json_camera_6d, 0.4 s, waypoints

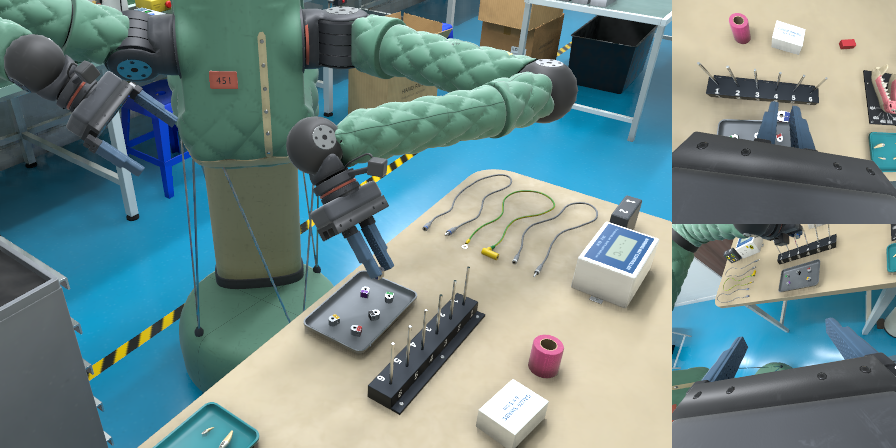R -299 -133 1071, 79 55 29, -29 74 -60, 110. L 66 64 1000, 47 88 0, -71 38 -59, 17. Camera 751, 0 -84 -55
{"right": {"position": [-0.299, -0.133, 1.071], "rotation": [0.543, -0.389, -0.744, -0.294, 0.742, -0.603], "gripper": 0.110}, "left": {"position": [0.066, 0.064, 1.000], "rotation": [0.525, -0.279, -0.804, -0.709, 0.380, -0.594], "gripper": 0.017}}

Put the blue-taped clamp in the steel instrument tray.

{"right": {"position": [-0.299, -0.133, 1.071], "rotation": [0.543, -0.389, -0.744, -0.293, 0.743, -0.602], "gripper": 0.110}, "left": {"position": [0.037, 0.080, 1.078], "rotation": [0.465, -0.239, -0.852, -0.785, 0.334, -0.522], "gripper": 0.009}}
